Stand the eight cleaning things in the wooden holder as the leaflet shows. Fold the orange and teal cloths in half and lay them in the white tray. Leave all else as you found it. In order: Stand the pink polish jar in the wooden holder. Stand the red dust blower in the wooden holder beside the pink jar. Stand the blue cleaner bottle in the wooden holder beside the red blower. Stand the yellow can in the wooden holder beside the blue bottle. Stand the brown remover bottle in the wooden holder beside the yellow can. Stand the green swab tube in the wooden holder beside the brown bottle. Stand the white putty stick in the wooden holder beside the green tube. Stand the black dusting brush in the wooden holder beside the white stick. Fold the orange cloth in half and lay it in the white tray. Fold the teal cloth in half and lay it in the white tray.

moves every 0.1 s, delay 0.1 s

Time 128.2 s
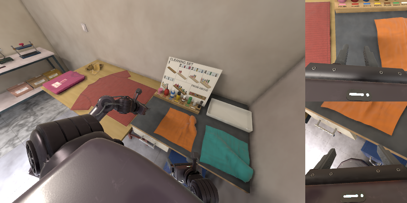C549 R537654287490576565599511502087e533617162 L493636352545573551575500434037e408609267 E538548

R530489528512511493460 L522519461499505501500e506501466
R529489528511511493464 L522519461499505501500e503497468
R525490523509510494500 L522519462499505501500e501494471
R519492518507508495500 L521518463499505501500e499493476
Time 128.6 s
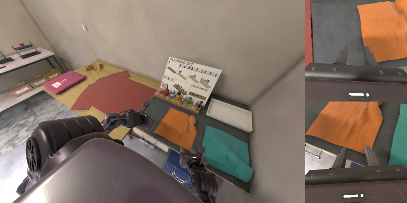C548 R549650299508565576599502488037e537621168 L503644336547575547570500428037e410608254 E538548

R511495510505504497500 L517514469499504500500e497493485
L512510478500503500500e493493498
L506505488e493494504
hold
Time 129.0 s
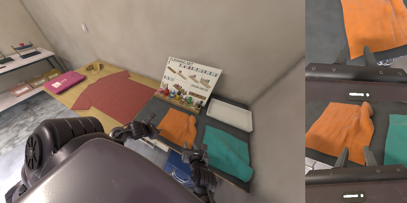C548 R552649302513561578599500484037e537621170 L508649326549575544566500425037e407605251 E538548

L500500499500500500500
hold
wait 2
L500499500
R501499499
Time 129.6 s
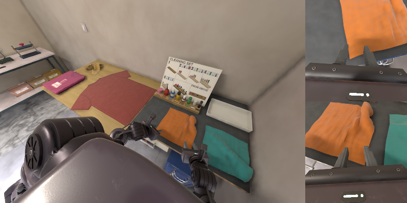C548 R552649302513561578599500484037e538621170 L508649326549575544566500425037e407605251 E538548

hold
hold
hold
R500510500 L503509499e497500510
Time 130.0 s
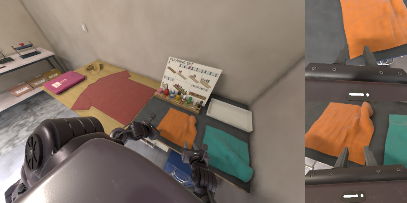C548 R552649302513561578599500484037e538621170 L508649326549575544566500425037e407605251 E538548

R500519500 L507519499e494500520
R500521501 L507521500e494500523
R500518500 L505517500e495499521
R500514499 L503513499e495498517
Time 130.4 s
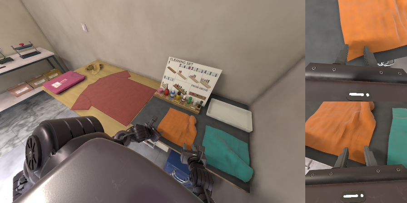C549 R552657303513561578599500484037e538621170 L511658326549575544566500425037e405605260 E538548

R500510498 L501510498e496498512
R500505499 Le498499506
L499504498500500501497
L499504498499500501500
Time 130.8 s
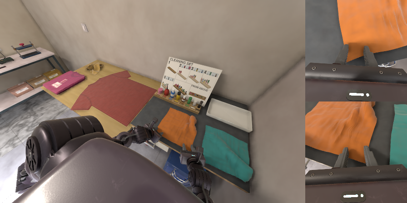C548 R553659303513560579599500484037e538622171 L512660327549575545567501425037e404604264 E538548

hold
L499504498499500501496
hold
L500504499499500501503
hold
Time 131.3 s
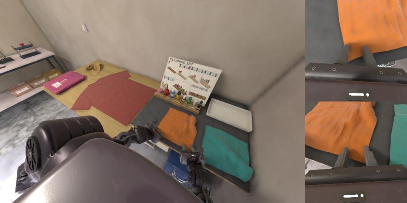C548 R553659303513560579599500484037e538622170 L512660327549575544567500426033e404604264 E538548

hold
R495504502498500501500 L505504495
R490504504 L509504493e503504508
R490504504 L509504494499501500500e500502513
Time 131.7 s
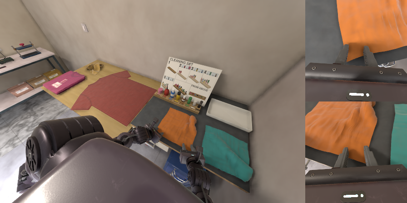C548 R551659304513561578599500483037e537622172 L513660326549575545567500426036e405605266 E538548

R494504502499500500494 L504504497499501500494e499499511
Le500500506
R498504500499499501494
hold
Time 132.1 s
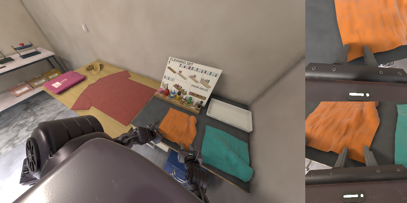C548 R550659305514561578599500483036e537622172 L514660325549575545567500426036e404604268 E538548

R500504499499500500494 L501504498499500501494
hold
R500504499499500501494 L501504499499501501494
hold
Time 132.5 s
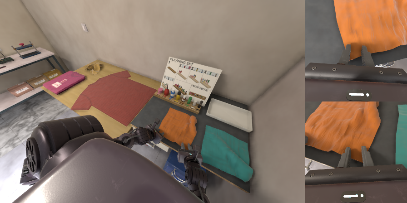C548 R550659305513560579599500484020e537622172 L514660325550575544567500425020e404605269 E538548

R500504499499500500494 L500504499499500501494
hold
R499504499498499500495 L501504499500500500494
hold
